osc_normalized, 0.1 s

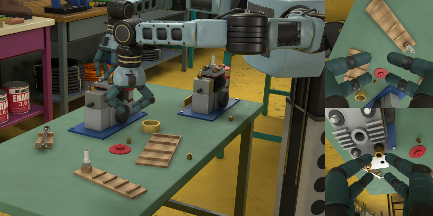R 553 -223 194, 23 17 -96, -61 80 0, 19, tips 18 -18 131, 19 18 131, -19 17 131, -19 -17 131. L 545 179 191, 0 0 -100, 100 -10 0, 19, tips 19 18 109, 19 -18 109, -19 -18 109, -19 18 109. Base. Camera 764 1457 648, -22 -92 -32, -97 22 3

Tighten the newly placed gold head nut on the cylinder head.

[-0.019, 0.005, -0.014, 0.007, -0.005, 0.287, 0.67, 0.000, 0.000, 0.000, 0.000, 0.000, 0.000, 0.000, 0.000, 0.000, 0.000, 0.000, 0.000, 0.000, 0.000, 0.000, 0.000, 0.000, 0.000, 0.66, 0.000, 0.000, 0.000, 0.000, 0.000, 0.000, 0.000, 0.000, 0.000, 0.000, 0.000, 0.000, 0.000, 0.000, 0.000]
